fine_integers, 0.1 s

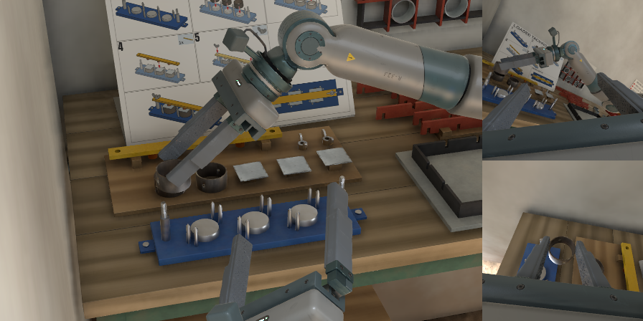R 724 167 108, 28 70 -66, 93 -36 1, 49. L 436 194 190, 72 -68 14, -58 -49 64, 128. Base. Camera -111 658 740, 68 -49 -54, -60 -80 -1
72359,16714,10752,-20609,-14251,-9437,4867,43585,19403,18971,15847,-347,13602,12800,0,0,0

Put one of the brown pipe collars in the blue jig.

67481,15340,9042,-19072,-15581,-8648,3878,43585,19411,18982,15854,-343,13610,12800,7,4,0
